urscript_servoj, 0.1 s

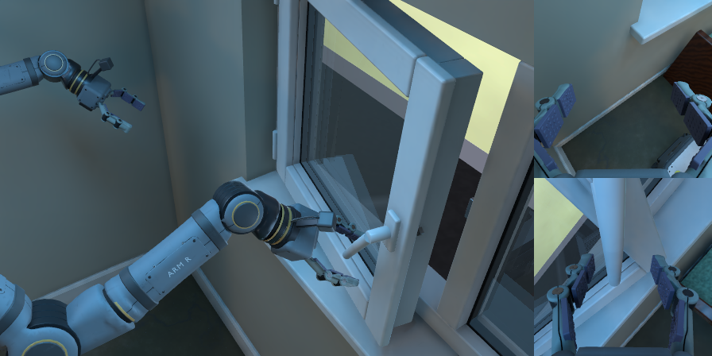R joints 21 23 93 0 -65 -121, 673 -416 1058, 73 -35 -59, -65 -63 -43, 67. L joints -1 40 95 81 -51 135, 562 288 967, 62 -54 -57, -60 -79 11, 106. Torso joints 813. Camera 234 -856 1749, 40 65 -65, 85 -53 0
servoj([0.3697, 0.4011, 1.6161, 0.0004, -1.1305, -2.1081]) # right
rq_move(94) # right
servoj([-0.0229, 0.7038, 1.6537, 1.4143, -0.8949, 2.3601]) # left
rq_move(0) # left
set_torso([0.813])

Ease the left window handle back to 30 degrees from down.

servoj([0.3395, 0.4009, 1.7215, -0.0079, -1.2093, -2.0945]) # right
servoj([-0.0205, 0.6991, 1.6556, 1.4088, -0.8982, 2.3624]) # left
